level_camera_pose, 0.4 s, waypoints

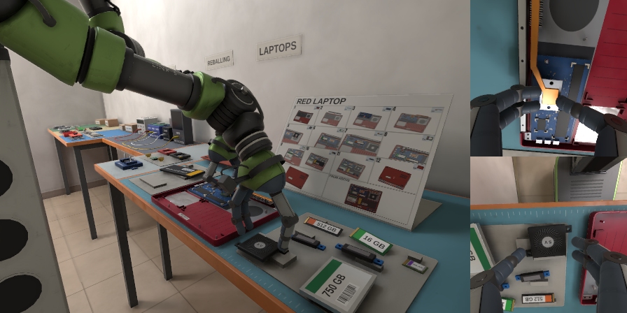R 38 249 424, 0 100 0, -69 0 73, 72, tips 0 -45 146, 12 43 147, -12 44 146. L -38 264 698, 1 100 1, -77 1 -64, 19, tips 0 18 129, 12 -18 131, -12 -18 131. Base. Camera 1089, -1 24 97, 100 5 0
R509562356500600500431500573072t500500500i500500500m500500500 L490566424501600501423501436019t500500500i500500500m500500500 B500500500

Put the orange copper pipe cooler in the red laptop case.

Rm500499501 L490567425499600498424497435005t500491495i500508497m500508497
